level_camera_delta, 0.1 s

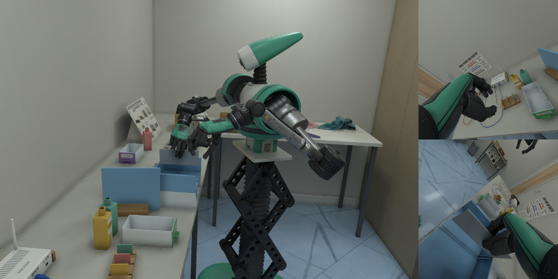R -118 511 1439, -23 97 -3, 1 -3 -100, 1, tips 15 39 124, 24 56 125, 6 54 125, -10 42 60, -21 41 54. L -16 346 999, -34 94 -7, 92 34 16, 26, tips 15 -26 125, 23 -67 125, 7 -67 125, -10 -41 66, -22 -39 59. Base. Camera 719, 1 29 96, 100 -4 0

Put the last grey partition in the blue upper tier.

R501505501500500500499t499504499i500498499m500498499r500500500l500500499 L500500500500500500501t500500500i500501500m500500500r500500500l500500500 B500500500
